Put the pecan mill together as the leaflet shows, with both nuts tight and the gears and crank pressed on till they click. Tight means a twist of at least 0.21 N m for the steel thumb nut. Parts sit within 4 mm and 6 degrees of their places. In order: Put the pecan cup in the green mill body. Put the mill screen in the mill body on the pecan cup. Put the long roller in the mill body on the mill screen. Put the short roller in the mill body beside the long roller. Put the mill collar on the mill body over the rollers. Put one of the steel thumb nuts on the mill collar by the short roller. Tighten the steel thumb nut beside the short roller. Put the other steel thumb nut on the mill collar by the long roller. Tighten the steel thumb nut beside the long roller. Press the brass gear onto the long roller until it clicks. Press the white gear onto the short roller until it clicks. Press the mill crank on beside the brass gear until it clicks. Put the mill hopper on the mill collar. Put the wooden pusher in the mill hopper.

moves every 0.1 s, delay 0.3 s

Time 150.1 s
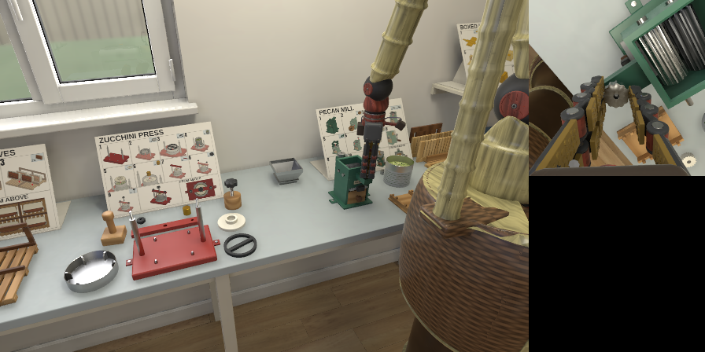C529 R580634493501600500535500594027e599469454

R500498500501556501500
R500498500501556501500
R500498500500556501500
R500498500500556501500
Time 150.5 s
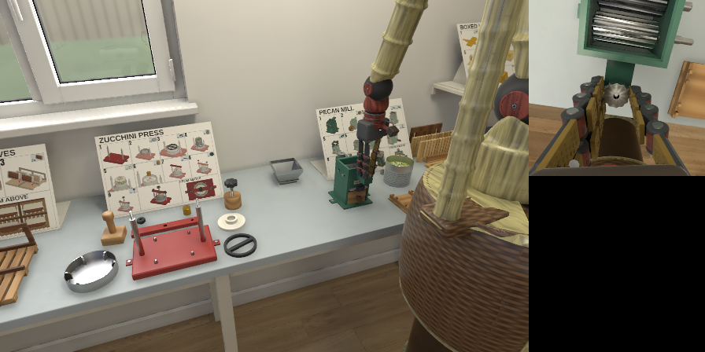C529 R580634492501600500592499540027e599469454

R500498500501556501500
R500497500501556501500
R500497500501557501500
R500497500501557501500
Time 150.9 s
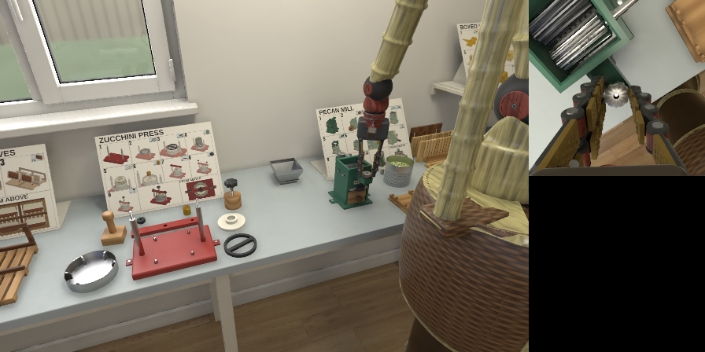C529 R580634492501600499592499462027e599469454

R501498501501557501500
R502498500500557501500
R502498500500558501500
R502498500500546500500
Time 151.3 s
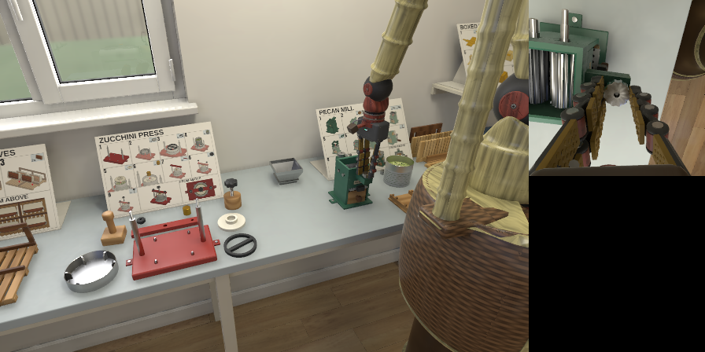C529 R580634492500600500537500407027e599469453

R501498500500524500500
R501498500501508500500
R501498500
hold
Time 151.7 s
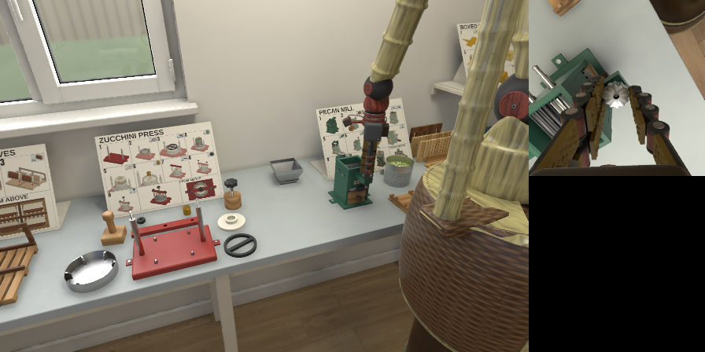C529 R580634492500600499470499404028e599469454

hold
R501498500501500500513
hold
hold
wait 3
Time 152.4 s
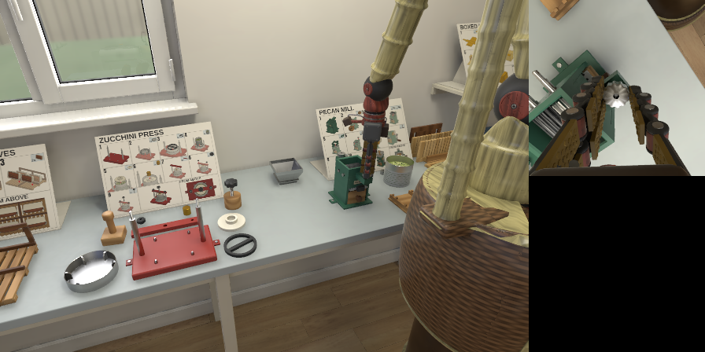C529 R580634492500600499468500405027e599469454

hold
hold
hold
hold
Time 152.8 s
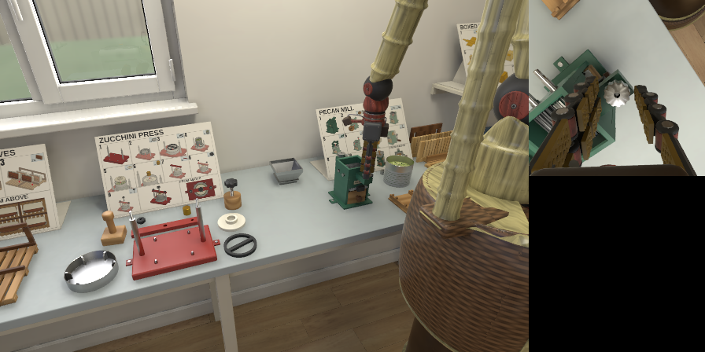C529 R580634493500600500468500405040e599469453

R502498499
hold
hold
Re495497515
Re495497515
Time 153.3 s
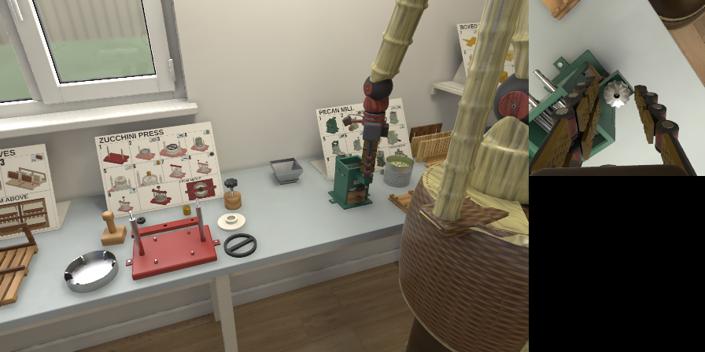C529 R580634493500600500468500405040e599469453

hold
hold
R504486499
R510476500499501500512
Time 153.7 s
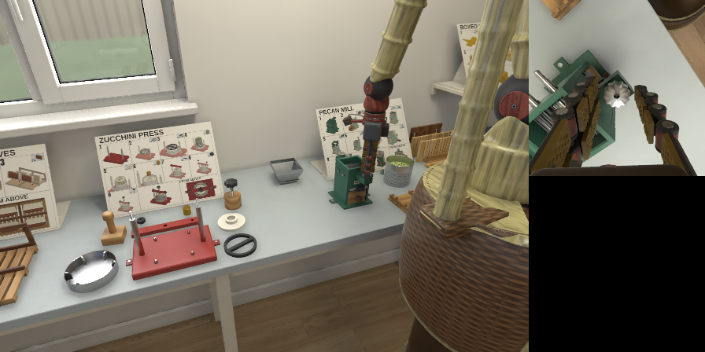C529 R580633493500600500468500405040e598468455

R527481503498504498500
R545498505496507496500
R555508508496508495500
R556511510496508495500
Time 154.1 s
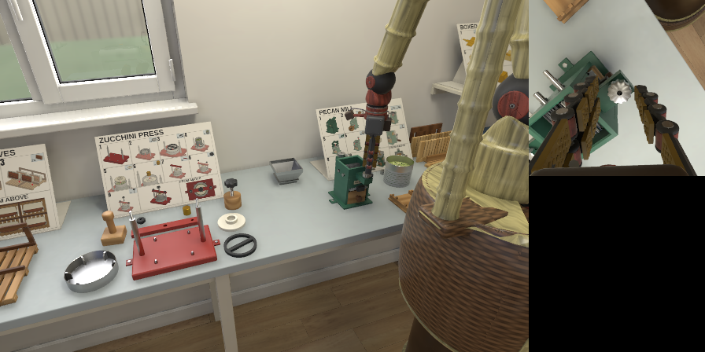C529 R582628493501600500467500406040e601464452

R556511509496508494500
R556510507496508493500
R556510506497508493500
R556510507497508493500
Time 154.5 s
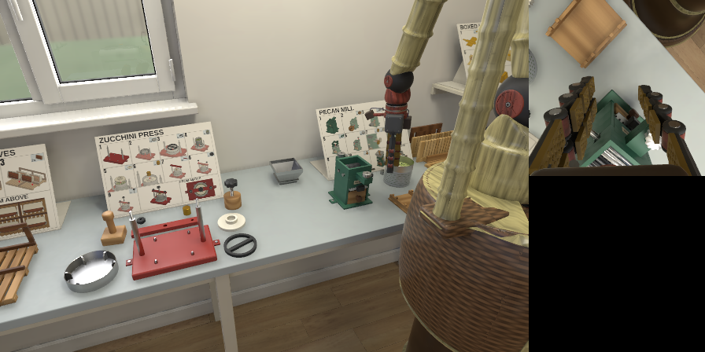C529 R603631497506600493456496410052e609466458

R556511507497508493500
R556511508497508493500e524518522
R554515506497508492500e524520523
R551521504497508492500e522525525
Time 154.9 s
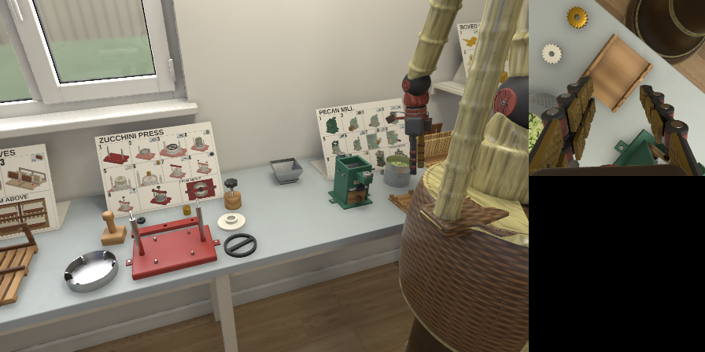C529 R626636501513598487446496416052e619471466

R539530498498507492500
R526534494499506493500
R514532491499504495500
R507525493500502497500
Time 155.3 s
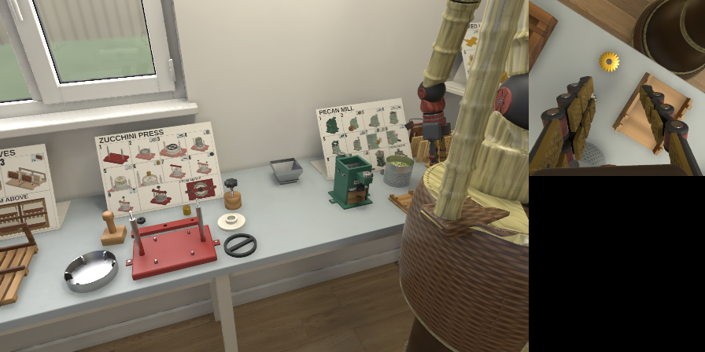C529 R647643504519596480436497423052e629478475

R503514495
hold
hold
R499499499
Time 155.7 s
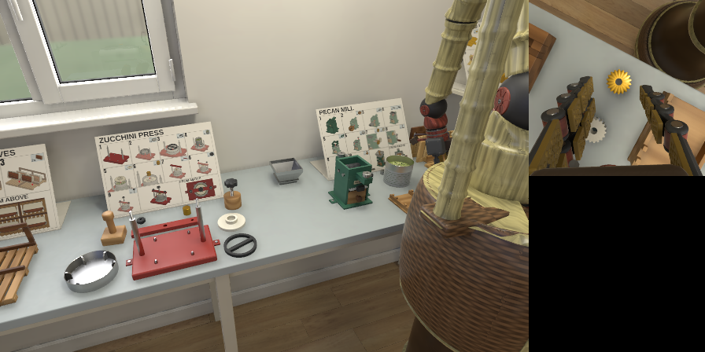C529 R652656502523595478432499426052e633490482

hold
hold
R499499499
R498499499
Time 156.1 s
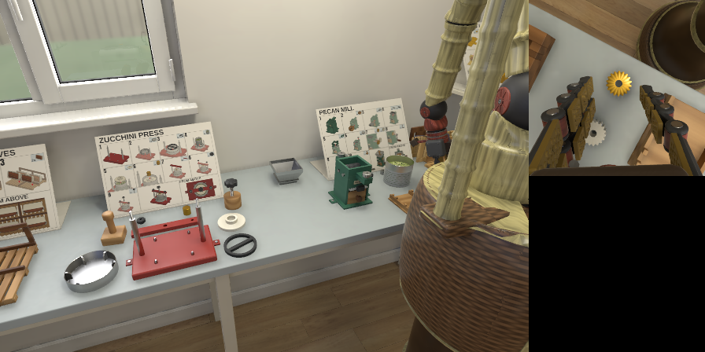C529 R653656501524595478432500426052e633491483

hold
hold
hold
R501507497
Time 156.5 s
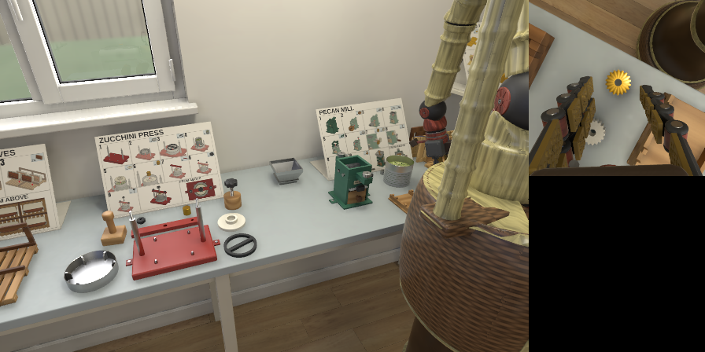C529 R652656501524595478432500426052e632491483

R502516494
R503520492
R504516494500500499500
R504515495
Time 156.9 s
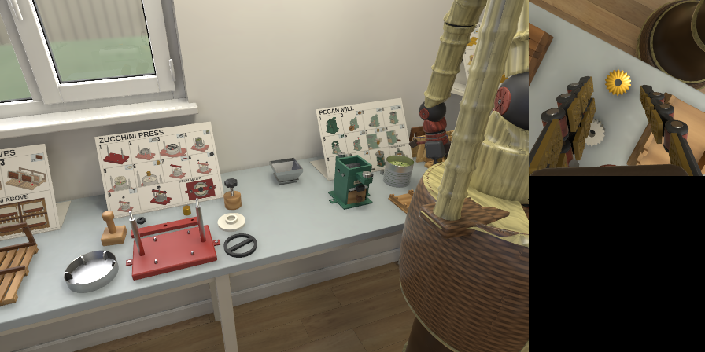C529 R652659501524595478432500426052e632492483

R503513496
R502508496
hold
hold
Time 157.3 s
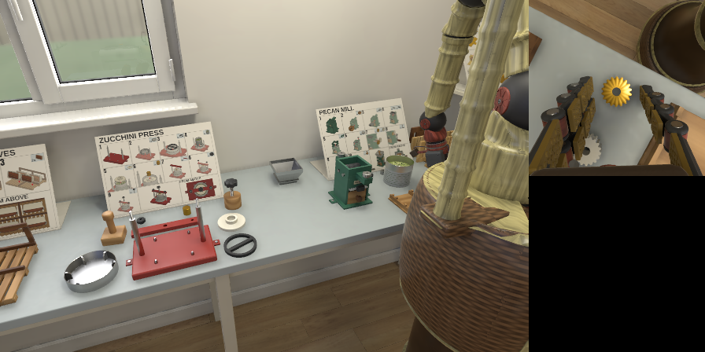C529 R654666499525594478432500426052e634499486

R499498499500500500472
hold
hold
hold
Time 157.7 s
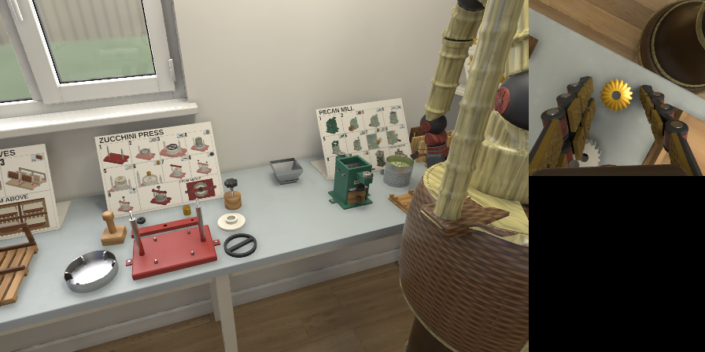C529 R654668498525594478432500426052e634501486

hold
hold
hold
hold
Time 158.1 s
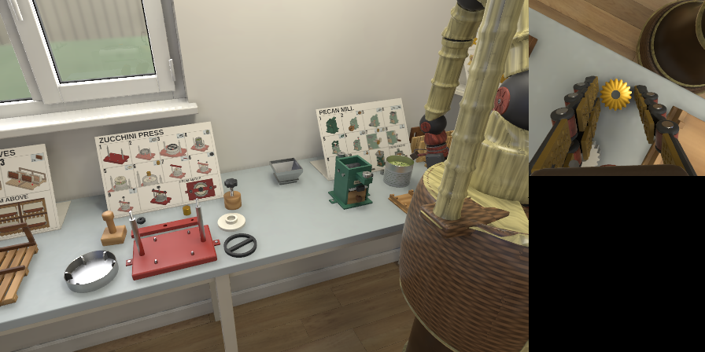C529 R654668498525594478432500426036e634501487

hold
R500499498501500500490
hold
R500499498500500500500
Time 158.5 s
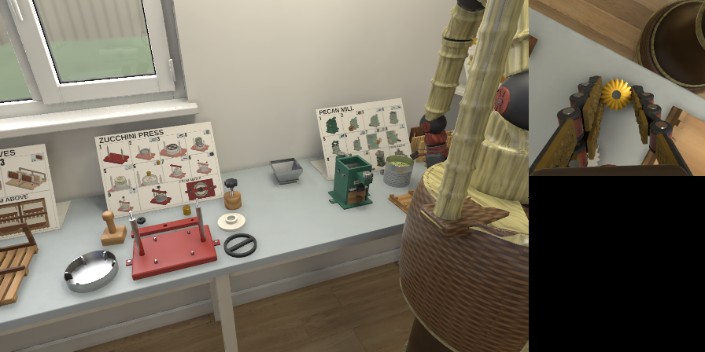C529 R654668498525594478432500426032e634501487

hold
R500499499
hold
hold
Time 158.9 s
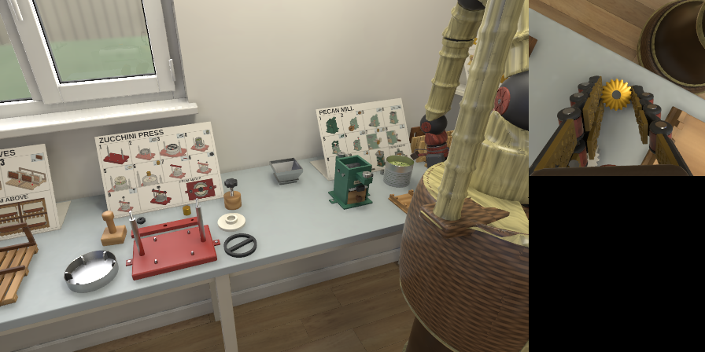C529 R654668498524594478432500426031e634501486

R496485502
R493471506500499502500
R491466508499496508500
R492471505497493514500
R493474504497492517500
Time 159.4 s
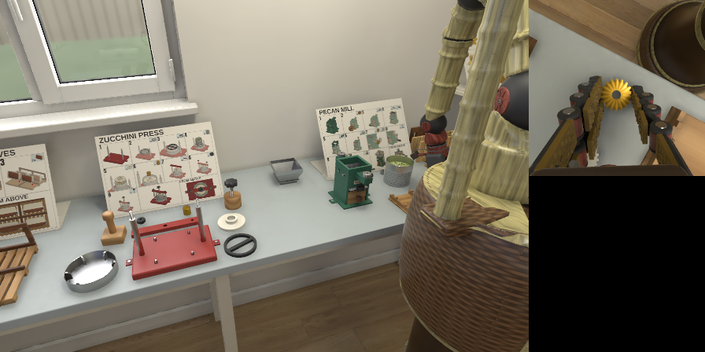C529 R654666498524594478432500426031e634499486

R494475505497491518500
R494476504498491519500
R493477505499491519500
R491478505500491519500
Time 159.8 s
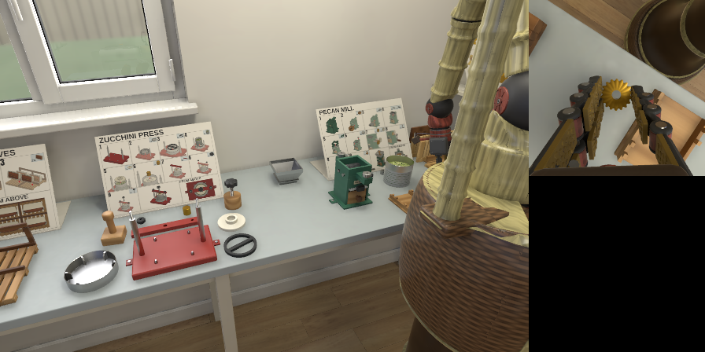C529 R650654501511597477440488421031e637488483

R489480505500491519500
R486484506500491519500
R483488506501492519500
R481492507502492519500
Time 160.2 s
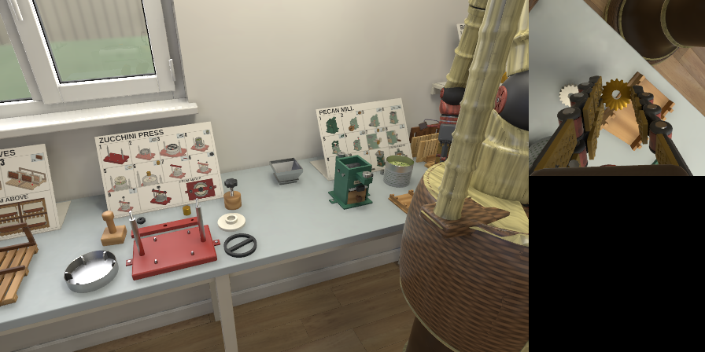C529 R647645504490596475455473415031e644482479

R479495508503492519500
R477497508503492519500
R476498508504492519500
R476498508504493519500
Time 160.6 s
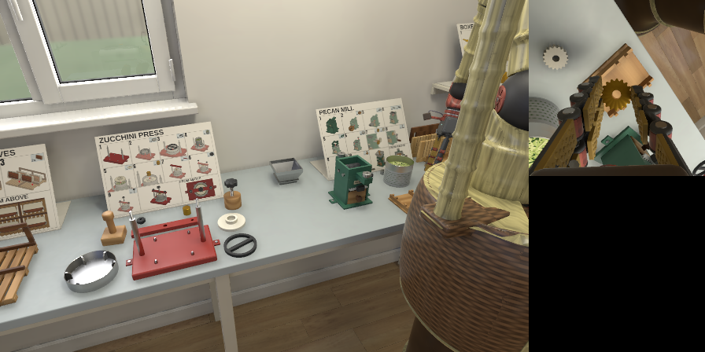C529 R641641506468591473474464410031e649484480

R476498508505493519500
R476499508506493519500
R476498508506494519500
R476498507506494519500
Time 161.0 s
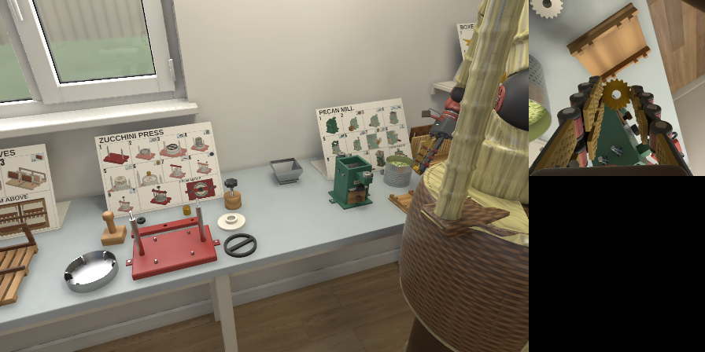C529 R632640510449581471495463407031e652490484

R476498508506495519500
R476499508507495519500
R476499508507496519500
R476499507508496519500
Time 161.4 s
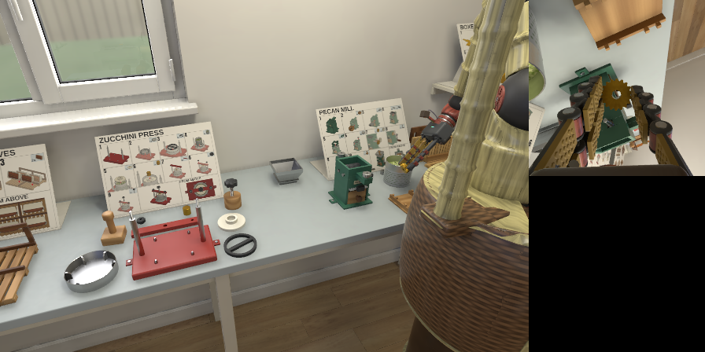C529 R622640514432567471512471405031e654499489

R477500507508497519500
R481504505508498518500
R485509503507498516500
R487515499504499511500
